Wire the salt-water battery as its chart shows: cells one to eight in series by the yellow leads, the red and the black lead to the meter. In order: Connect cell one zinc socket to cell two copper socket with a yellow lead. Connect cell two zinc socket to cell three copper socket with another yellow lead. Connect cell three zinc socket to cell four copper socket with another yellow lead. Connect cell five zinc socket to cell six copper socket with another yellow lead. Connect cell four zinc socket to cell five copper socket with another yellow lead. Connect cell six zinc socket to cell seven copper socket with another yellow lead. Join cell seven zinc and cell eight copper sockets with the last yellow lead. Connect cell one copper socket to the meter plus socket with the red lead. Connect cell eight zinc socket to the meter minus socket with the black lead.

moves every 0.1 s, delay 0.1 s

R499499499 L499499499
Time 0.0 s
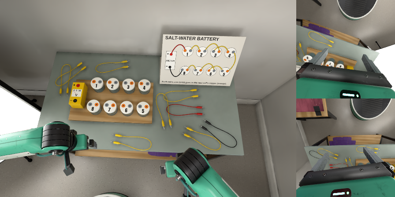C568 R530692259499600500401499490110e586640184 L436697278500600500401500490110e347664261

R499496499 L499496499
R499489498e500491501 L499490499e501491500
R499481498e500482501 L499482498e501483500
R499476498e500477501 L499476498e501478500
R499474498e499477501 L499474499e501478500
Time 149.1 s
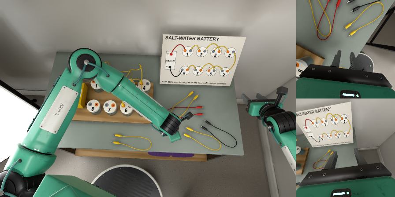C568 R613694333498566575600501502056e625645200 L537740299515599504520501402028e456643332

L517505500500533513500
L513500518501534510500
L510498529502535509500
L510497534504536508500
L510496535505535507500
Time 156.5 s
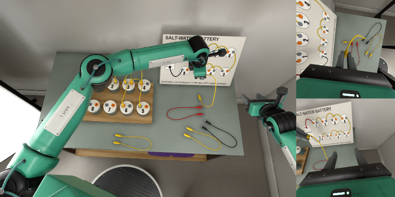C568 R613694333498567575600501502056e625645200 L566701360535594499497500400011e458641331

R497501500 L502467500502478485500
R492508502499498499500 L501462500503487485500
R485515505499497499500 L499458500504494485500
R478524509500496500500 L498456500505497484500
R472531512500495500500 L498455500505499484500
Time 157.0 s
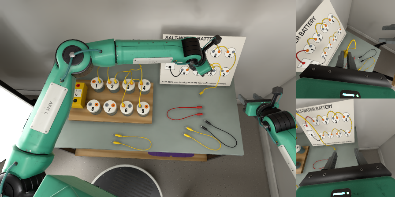C568 R610698334497567574600500505056e625646203 L568682360556580519531500405011e445626334

R470533513500494500500e497507527 L499455500505501484500
R468534513500493500500 L499455499505501485500
R467533512500493500500 L499461499504500487500
R466532511500493500500 L499468499504500489500e490489499
R467529510501492500500 L499479499503500492500
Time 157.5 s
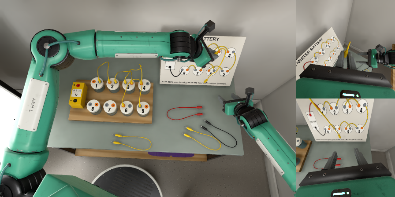C568 R592718342487568573598500518056e622652219 L568657361578558526532500405011e432616334

R470525509501493500500 L498488500
R477517506500495500500 L498496499500500498500
R486509504500497500500
R493503501500498500500
hold
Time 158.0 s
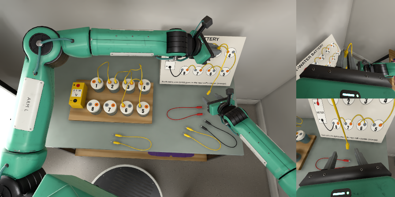C568 R581729346480567571596500528056e620656226 L568653361581552527532500405011e430615334

R498498499
R498499499
hold
hold
hold
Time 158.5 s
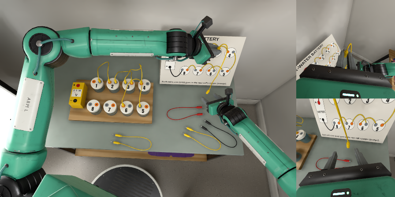C568 R580729346479567571596500528056e620656226 L568653361581552527532500405011e431615334

hold
hold
hold
L498499499
hold
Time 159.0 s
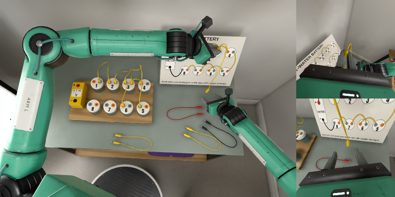C568 R581729346479567571596500528056e620656226 L568653361581552527532500405011e431615334

hold
hold
hold
hold
hold
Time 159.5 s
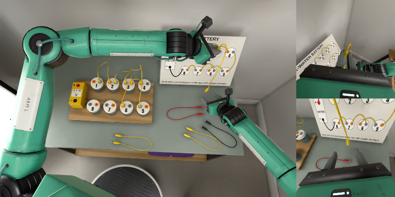C568 R581729346479567571596500528056e620656226 L568653361581552527532500405011e430615334

hold
hold
hold
hold
hold
